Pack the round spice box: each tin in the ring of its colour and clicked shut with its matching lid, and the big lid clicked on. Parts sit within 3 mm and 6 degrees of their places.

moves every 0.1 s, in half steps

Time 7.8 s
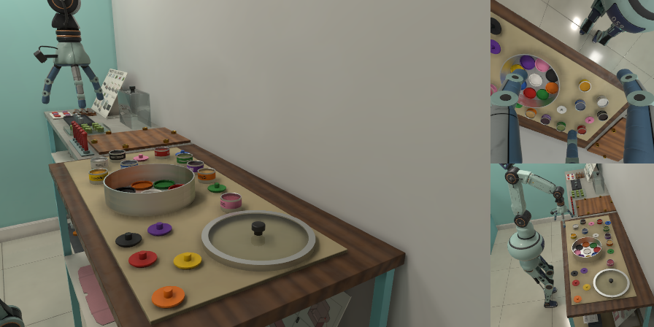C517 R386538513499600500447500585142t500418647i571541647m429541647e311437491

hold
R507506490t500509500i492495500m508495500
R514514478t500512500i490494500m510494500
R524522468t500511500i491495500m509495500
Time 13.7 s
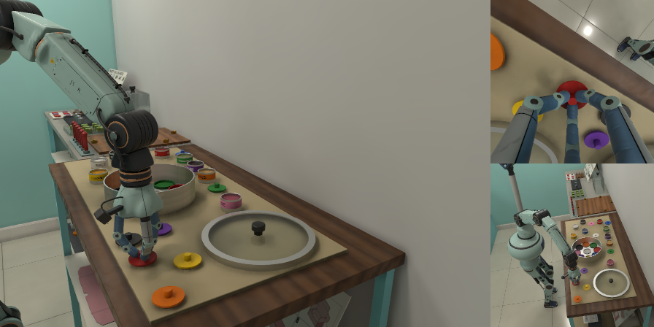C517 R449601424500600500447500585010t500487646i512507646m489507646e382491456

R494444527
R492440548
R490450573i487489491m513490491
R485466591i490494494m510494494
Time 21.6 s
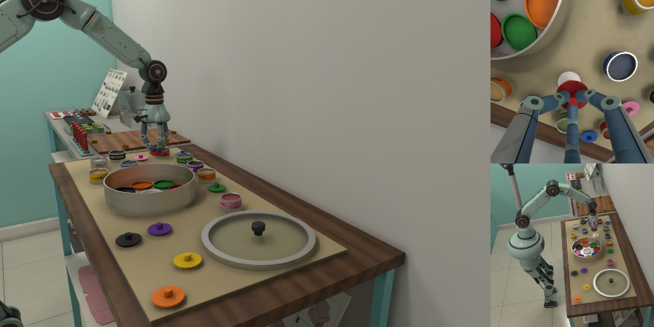C517 R427586566500600499447501585010t500488646i512507646m489507646e366474526

R482510608
R483508609503500499500
R483508609
R483508609
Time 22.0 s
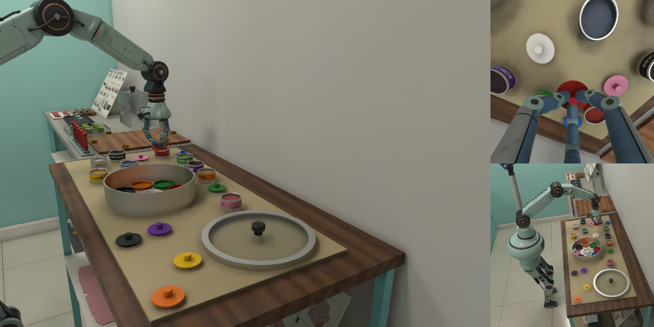C517 R424588590500600499447501585010t500488646i512507646m489507646e365483538

R483510606502500501500
R484508593
R487508578
R491504557
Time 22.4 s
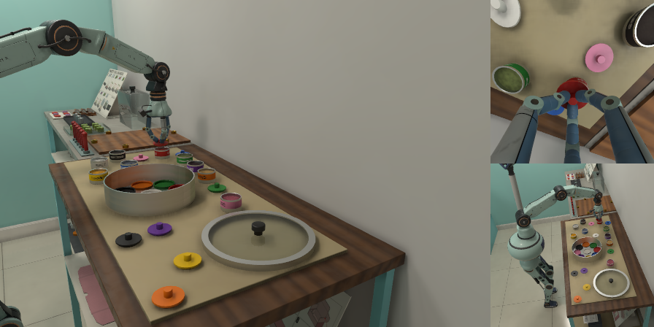C517 R421589609500600499447500585010t500488646i512507646m489507646e364497549

R494504534
R496502517
R499500504
hold
hold
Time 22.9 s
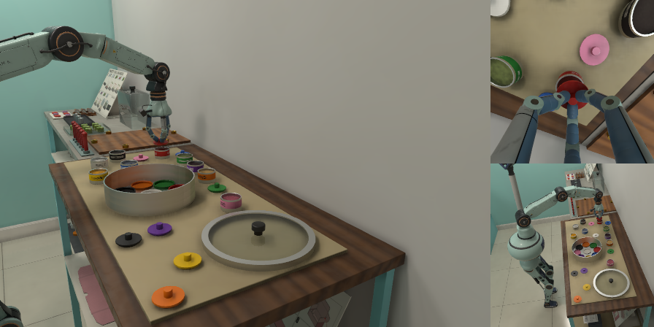C517 R420590612500600500447500585010t500488646i512507646m489507646e364501551

hold
R505502496
R509506494
R505512496
R501518498i485489490m514490491
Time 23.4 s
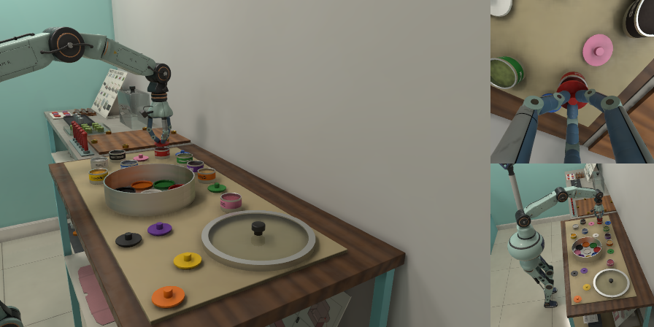C517 R421591611500600500447500585010t500488646i512507646m489507646e364502551

R500520500
R500520500
R500520500
R500522500
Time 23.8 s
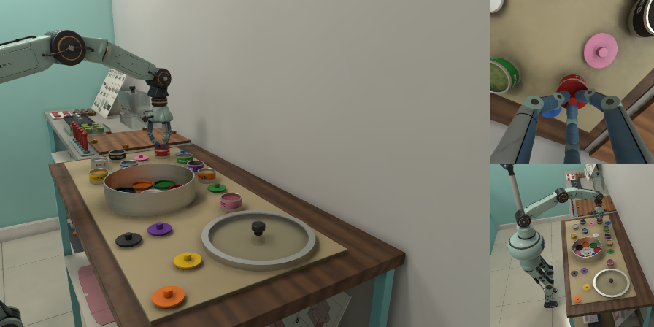C517 R421595611500600500447500585010t500488646i512507646m489506646e365504551

R500522500
R500528500
Ri484491491m515491491
hold
hold
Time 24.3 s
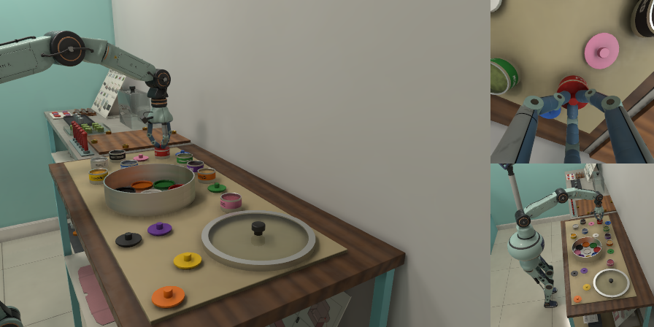C517 R421596611500600500447500585010t500488646i512508646m489507646e365505552

R501506503500496500500
R500484500500490500500
R504450491502488501500
R508422477502488501500
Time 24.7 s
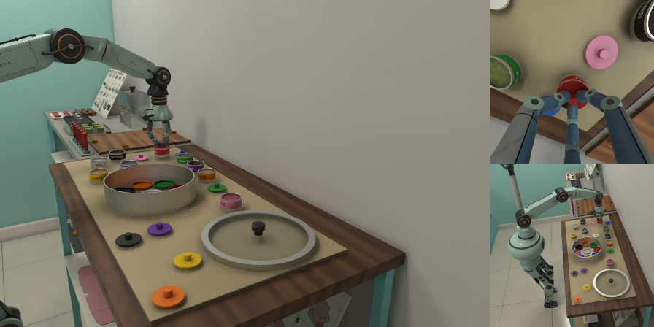C517 R421591611500600500442500582010t500488646i512508646m489507646e364501550

R518428447500486500500
R528450421500484500500
R536470402500484500500
R537486397497486501500
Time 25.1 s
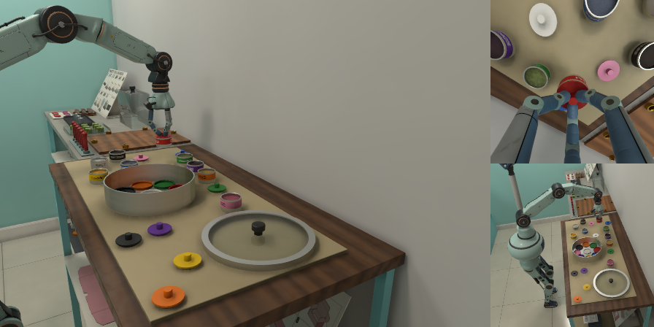C517 R427580595500600501434500575010t500488646i512508646m489507646e365487541

R537492397497486501500
R536494394500486500500
R537494393500486500500
R536494394498486499500
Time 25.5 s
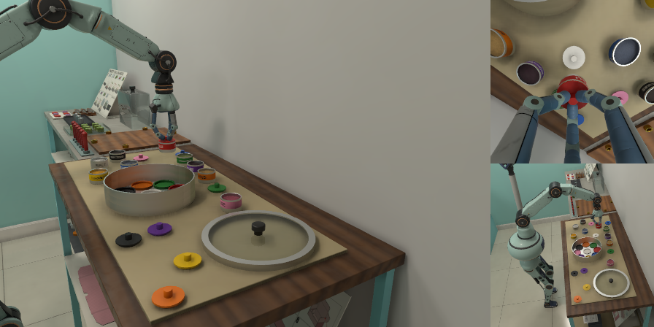C517 R435578572500600501426499567010t500488646i512508646m489507646e368479529

R537494397498486499500
R537494397497486501500
R538494396497486501500
R537494393498486499500
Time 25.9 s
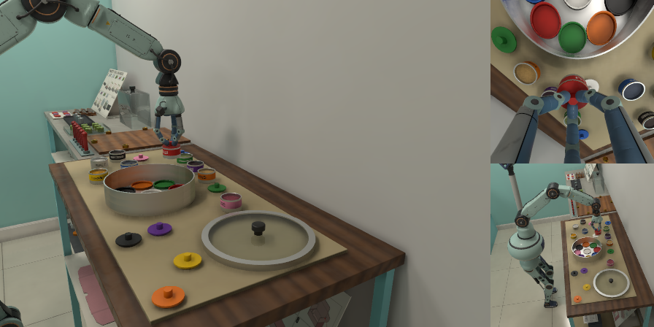C517 R443577550500600500419500559010t500488646i512508646m489507646e371475518

R536494394500486500500
R537494397500486500500
R533496409498486499500
R525498426498490499500
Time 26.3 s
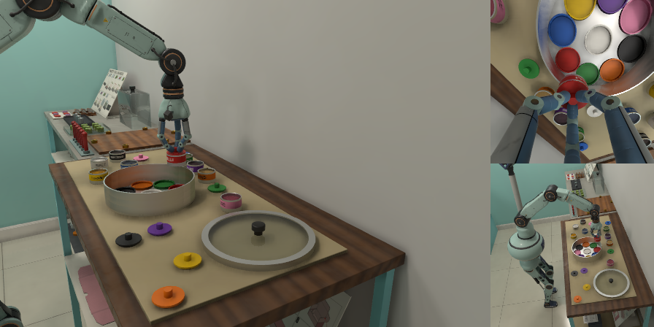C517 R450576528500600501413500550010t500488646i512508646m489507646e375474508

R518498447498494499500
R512498467500496500500
R505498484
R502500494
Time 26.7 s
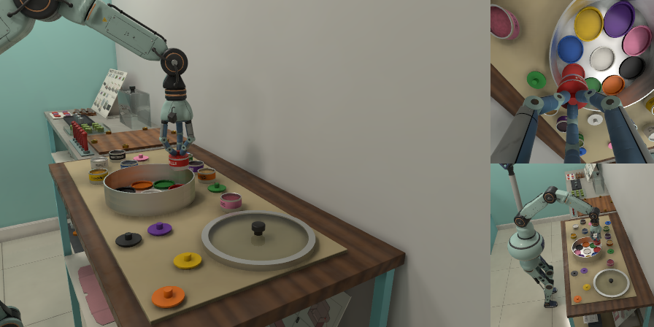C517 R453576520500600501412500547010t500488646i512508646m489507646e376475504

R500500500497500501500
hold
hold
hold
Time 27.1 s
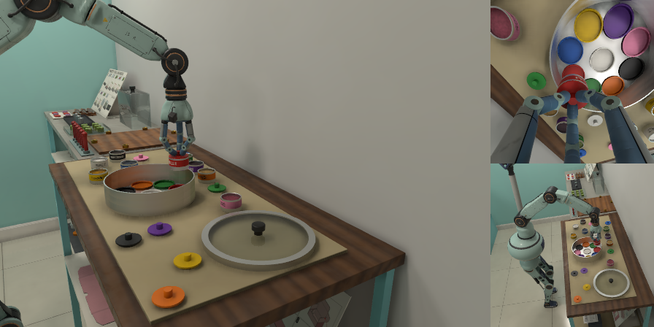C517 R453576520500600500412500547010t500488646i512508646m489507646e376475504

R498514499
R498530496
R498546496
R498552499
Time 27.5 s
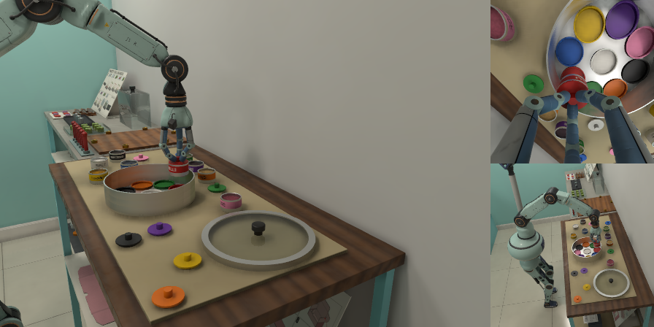C517 R453582519500600500412500547010t500488646i512508646m489507646e378477504

R500552500
R500544500i485489491m514491492
R500530500
R500522500
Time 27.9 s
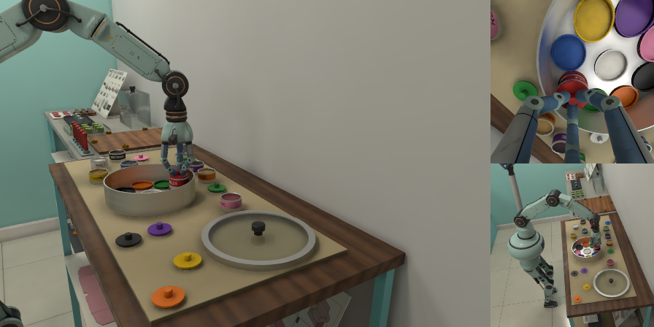C517 R452591519499600500412500547010t500488646i512507646m489507646e381482505

R500518500
R500516500
R500508500
hold
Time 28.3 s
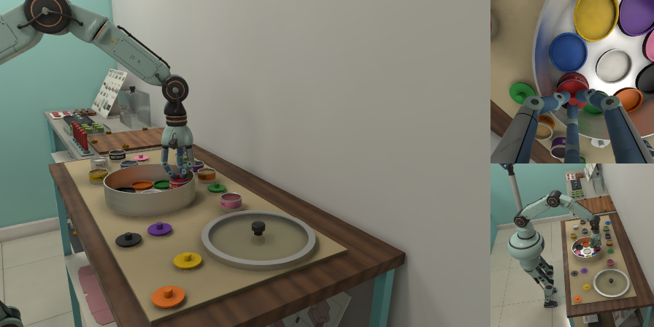C517 R452594519500600500412500547010t500488646i512507646m489507646e381483505

hold
R500502500t500507497i492495496m507495496
R500500500t500499500i499500500m501500500
R500498500t500498500i502501500m498501500
Rt500496500i504502500m497502500
R501498498t500494500i505502500m495502500
Ri504502500m496502500
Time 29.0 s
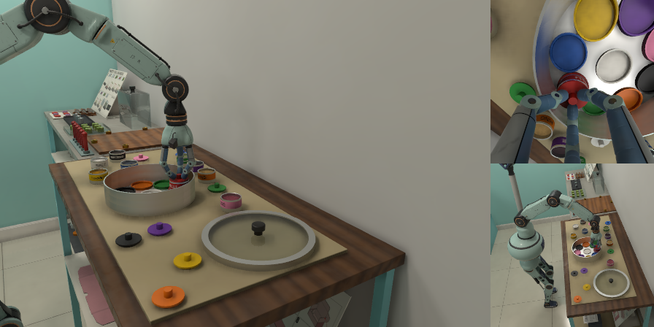C517 R452593519500600500412500547019t500483647i516509646m486509646e381483505

Ri501501500
hold
R499498502500502500500t500496500i503502500m496502500
R500482500503510499500
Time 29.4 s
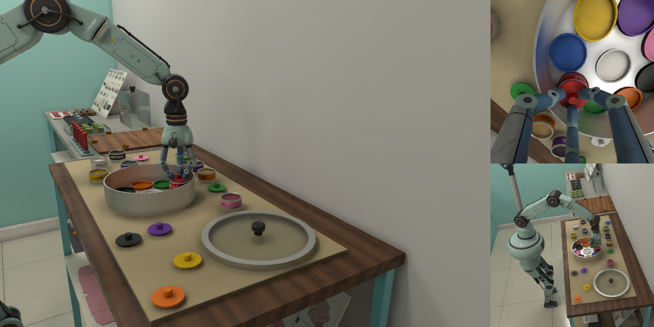C517 R452593519500600500412500548027t500478647i519511646m481511646e381483505

R503466499503518499500
R515450503503526499500
R531446508503532499500
R558468514506534499500
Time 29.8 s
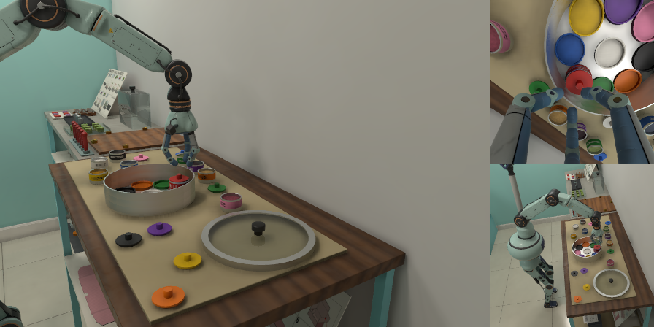C517 R457582520501600502424499565031t500476647i521512647m479512646e380480504

R579500518506534499500
R586530518504534501500
R577546517504532498500
R559554512504528498500
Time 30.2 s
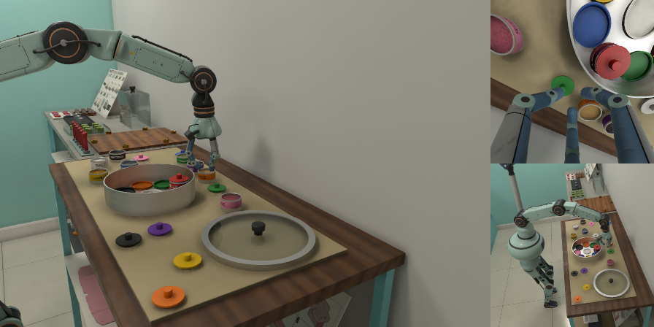C517 R474589524502600505442497582032t500476647i521512647m479512646e390501505

R542550509504524498500
R527542506504516498500
R517528504501510498500
R509514501
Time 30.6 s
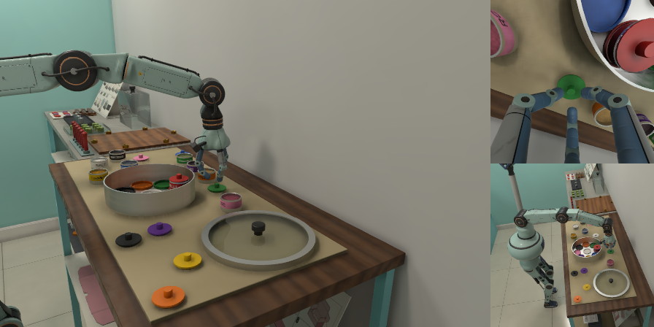C517 R480597525503600506452496587032t500476647i521512647m479512646e394517505

hold
hold
hold
hold
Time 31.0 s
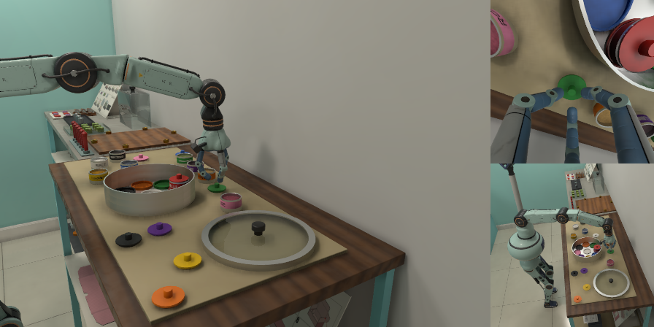C517 R480597525503600506452497587032t500476647i521512647m479512646e394518505

R500516500t500505500i496497500m504498500
R501530498
R501530498t500505500i496497500m504498500
R503520499t500505500i495498500m504497500
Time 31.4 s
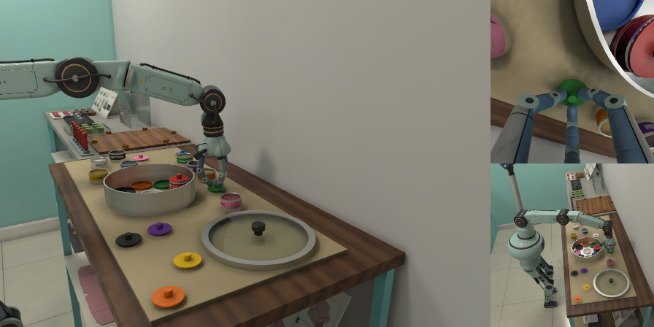C517 R480602525503600506452497587022t500482647i517509647m483510647e394521505

R500510500t500505500i495498500m504497500
Rt500505500i495498500m504497500
Rt500505500i496497500m505498500
Rt500501500i495497500m501500500
Rt500505497i494496496m506497496
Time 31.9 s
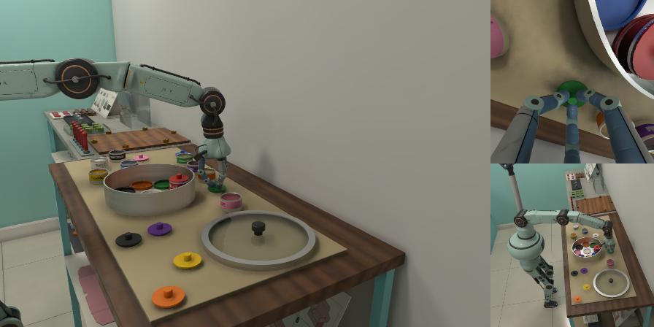C517 R480602525503600506452497587013t500486648i512507648m487508647e394522505

Rt500510494i488493492m512493492
Rt500514492i484491489m517490489
Rt500513493
Rt500512494m515491491
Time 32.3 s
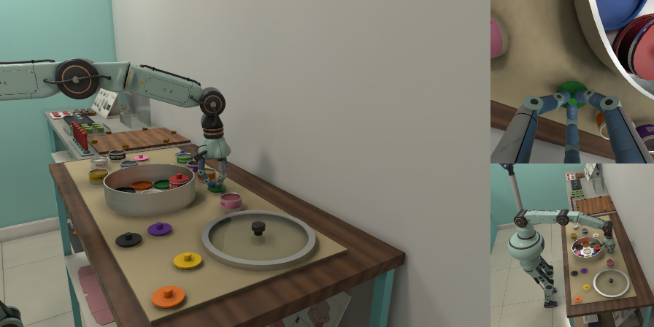C517 R480603525503600506452497587010t500488646i511507646m488507646e394522505

hold
hold
R499482504
R496460509
R488442521
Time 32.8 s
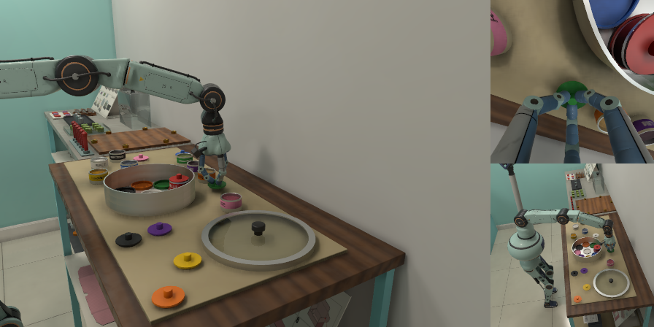C517 R480599526503600506452497587010t500488646i511507646m488507646e394519506

R479438536
R466452562
R457472580
R452490591
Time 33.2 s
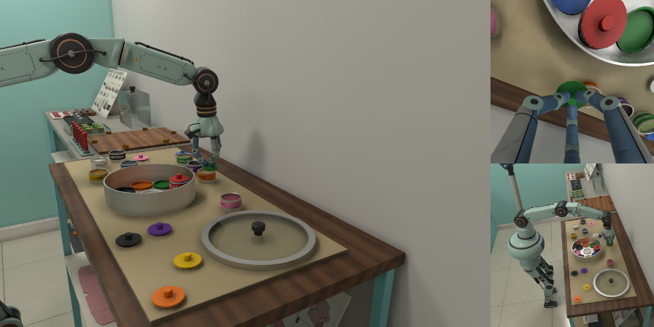C517 R473589538504600506452497587010t500488646i511507646m488507646e389506512

R451498592
R449502591
R451502592
R451502592
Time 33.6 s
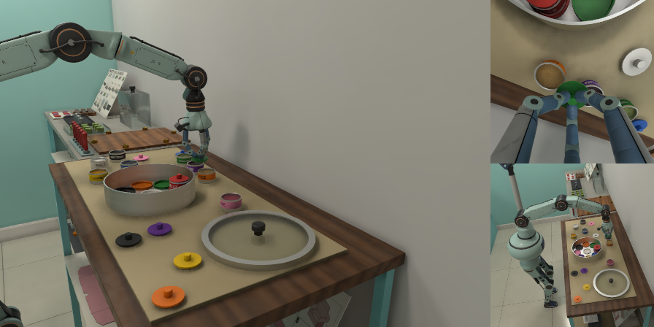C517 R462589558504600505452497587010t500488646i511507646m488507646e384500522

R451502592
R449502591
R450502590502500501500
R456502581
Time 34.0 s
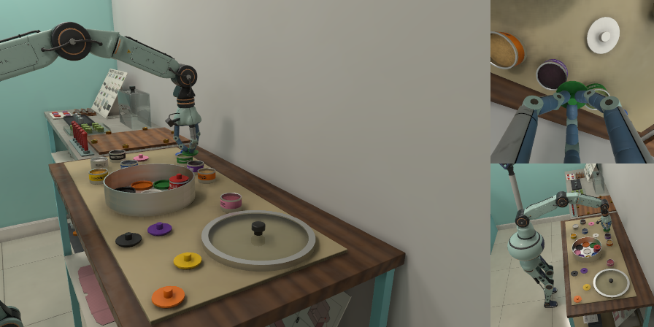C517 R452589578504600505452497587010t500488646i511507646m488507646e379500532

R464502565
R475500546
R485500531
R494502513
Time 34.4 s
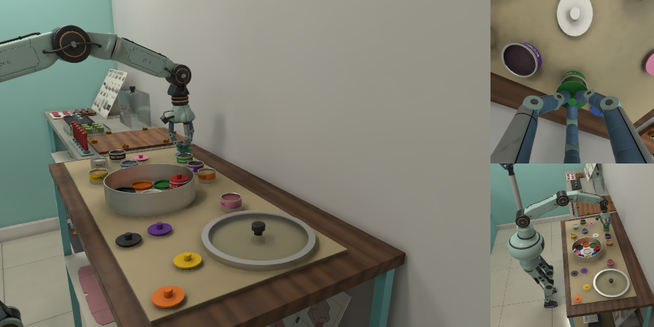C517 R446589589503600506452497587010t500488646i511507646m488507646e376502537

hold
R500500500
hold
hold
R501510498
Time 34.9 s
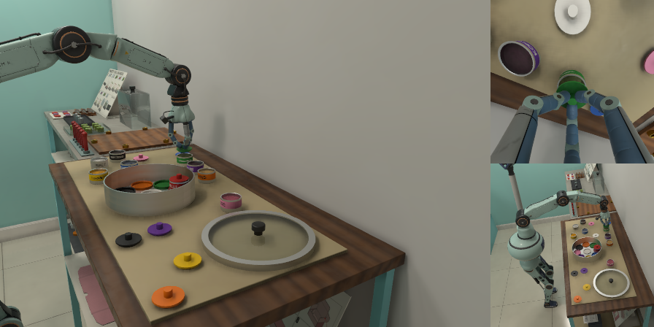C517 R446590589503600506452496587010t500488646i511507646m488507646e376502538

R499520497
R499524497i485490490
R501520498
R500520500
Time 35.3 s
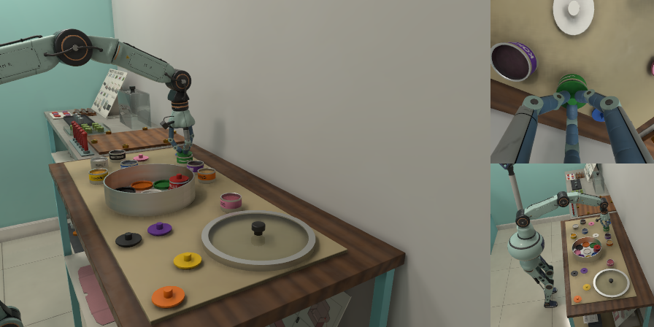C517 R446595589503600506452496587010t500488646i511507646m488507646e376504538

R500520500
R500520500
R500526500
R500526500
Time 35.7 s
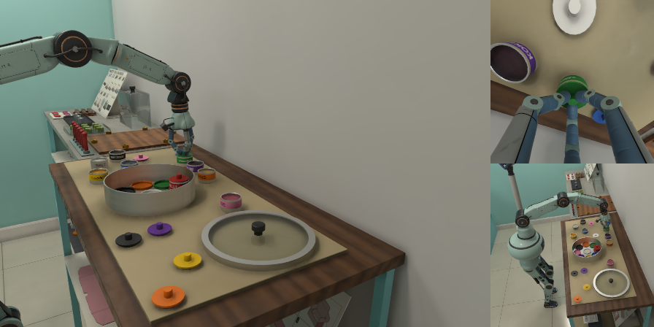C517 R446596589504600506452497587010t500488645i511507645m488507646e377505538

R499526502
hold
hold
R499506502502508501500
R498484499502516501500
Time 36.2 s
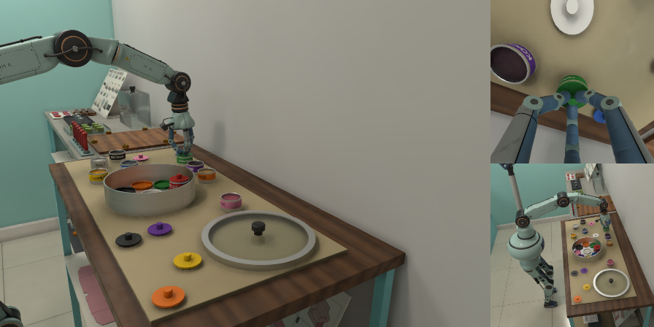C517 R446595589504600506455497589010t500488646i511507646m488507646e376504538

R498450492500522500500
R497422476500526500500
R493428445500528500500
R493446416500528500500
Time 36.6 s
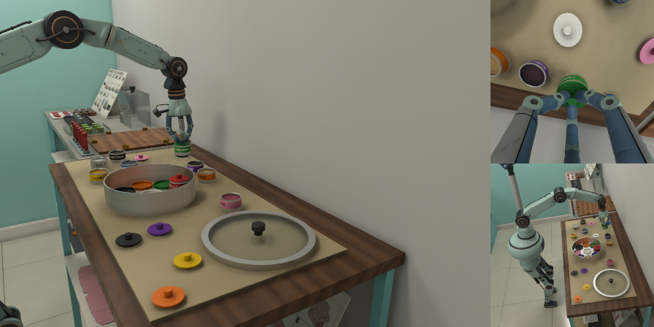C517 R445582580505600505473497596010t500488646i511507646m488507646e374492534

R491466398502528501500
R487482393501526503500
R488488391499526502500
R488488391497528501500
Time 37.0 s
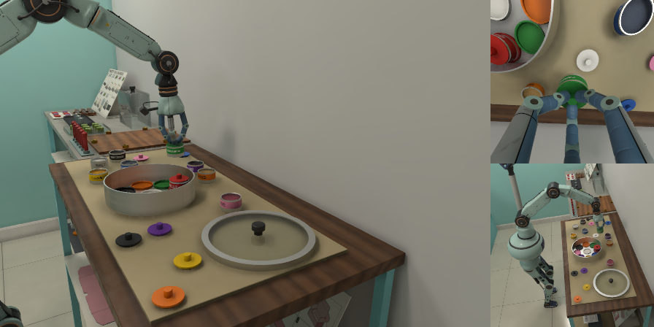C517 R442578557506600505493496600010t500488646i511507646m488507646e370476522

R488490391499528502500t500513493i485491491
R488492394499526502500
R490494407499524502500
R490494424499520502500
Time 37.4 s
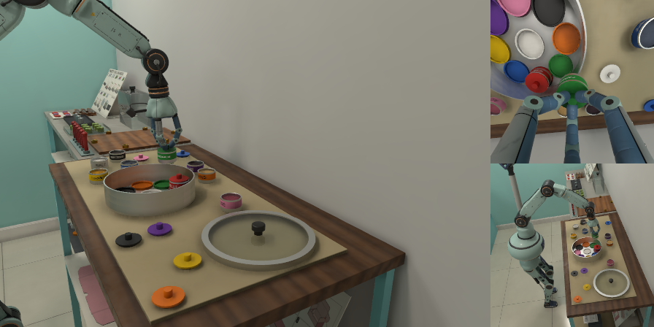C517 R440576536506600503512496599010t500488646i511507646m488507646e367467511

R493496445498514499500
R496498466
R499498483499502502500
R501500496499502502500
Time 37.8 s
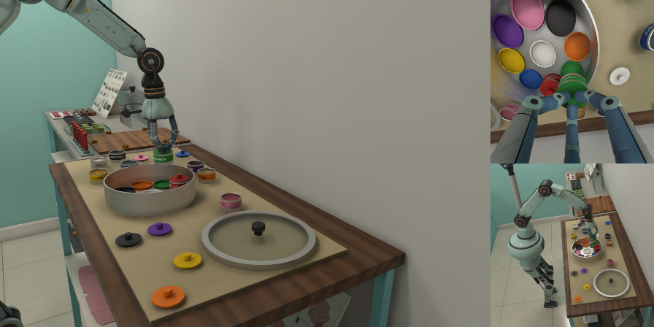C517 R439575529506600503517496598010t500488646i511507646m488507646e365464507

hold
hold
hold
R496514495
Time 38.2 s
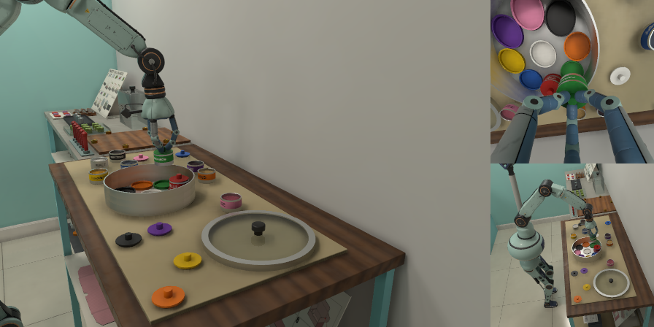C517 R439576529507600502517497598010t500488646i511507646m488507646e366464507

R494532494
R496548495
R498554499
R500550500
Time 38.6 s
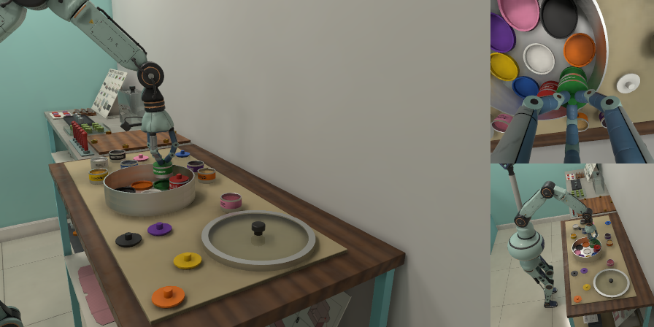C517 R438586528506600502517497598010t500488646i511507646m488507646e369468508

R500542500
R500534500
R500522500
R500516500
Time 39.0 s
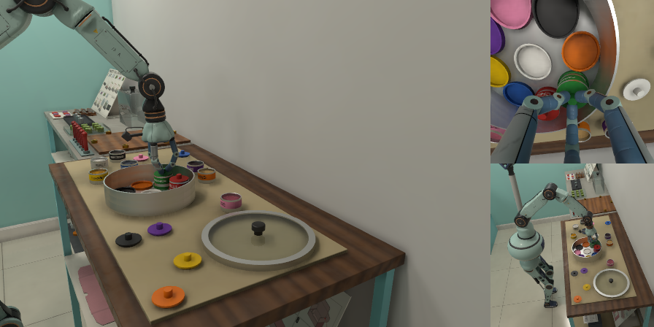C517 R438593528506600502517497598010t500488646i511507646m488507646e372471509

R500514500i484491491m514491492
R500508500
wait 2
R500504500t500506497i492495496m508495496
R500500500t500499500i499500500m501500500
Rt500498500i502501500m498501500
R498498499t500496500i504502500m497502500
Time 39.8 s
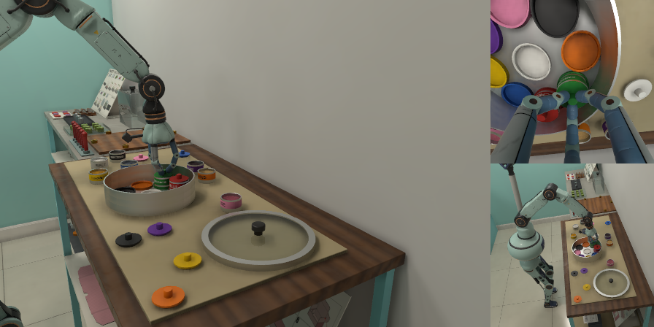C517 R438593529506600502517497598013t500486646i512508646m486508646e372472509

Rm497502500
hold
Rt500498500m499500500
Rt500498500i501500500m499500500
R500496500t500494501i505502501m496502500
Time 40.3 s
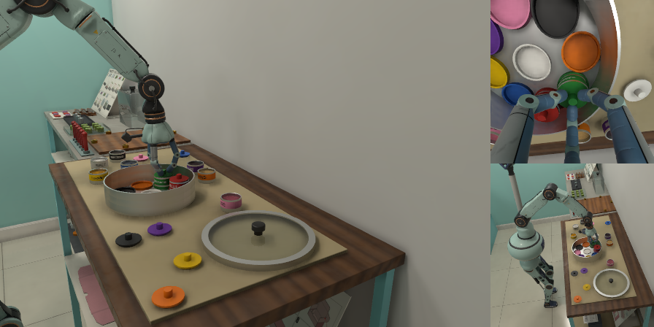C517 R438593528506600502517497598021t500482646i515510646m483509646e372472509

R500482500501498498500t500494501
R501464503501496498500
R500446514501494498500i502501500
R500440533501494498500
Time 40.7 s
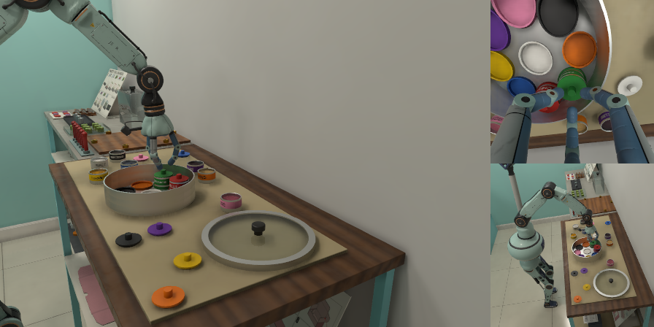C517 R438586530508600503515496599030t500477647i520511647m480511646e369468509

R499464564501494498500
R499494588501496498500
R502512602501494498500
R502514602502494497500
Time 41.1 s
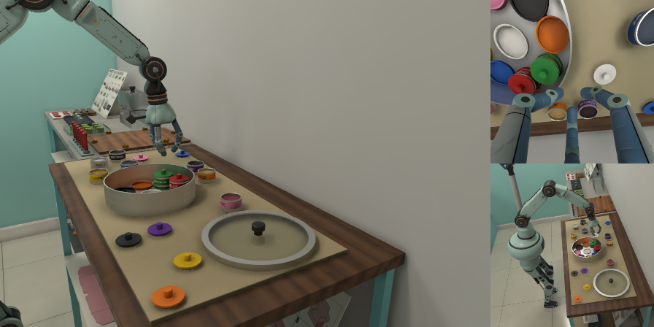C517 R438582547509600504511495599031t500476647i520512647m480512646e367470516

R499514600502494497500
R498512602502494497500
R499514603502494497500
R500514601502494497500
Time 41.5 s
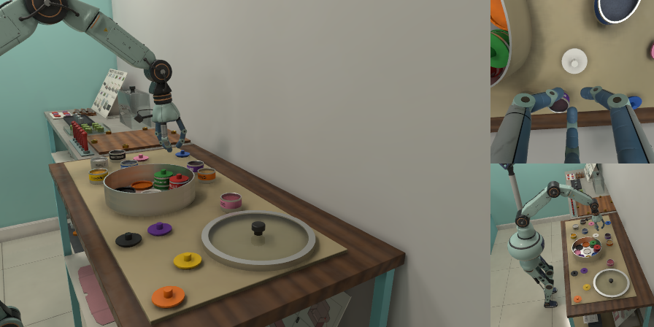C517 R438585569511599505506494600031t500476647i520512647m480512646e368477527

R502514602502494497500
R500514601502494497500
R499514603504494498500
R499512603504494498500
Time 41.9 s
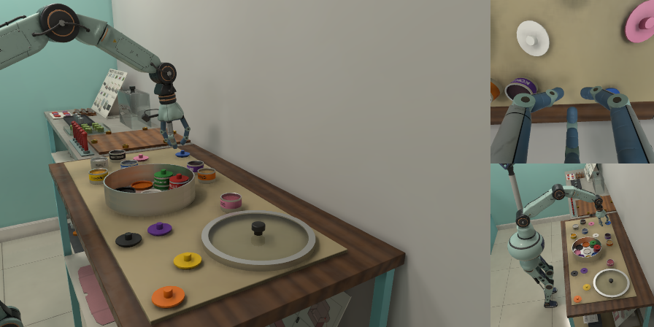C517 R439588591512599506502493600031t500476647i520512647m480512646e369489538

R500514601502494497500
R500516598502494497500
R498524583502496497500
R500528562502496497500
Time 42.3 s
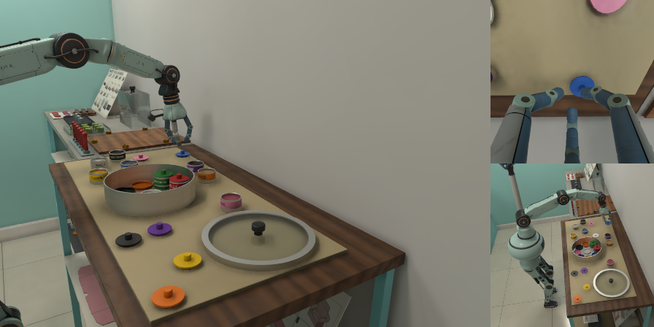C517 R439592611513599508498493600031t500476647i520512647m480512646e369508549

R501528539
R501524520
R502514508
hold
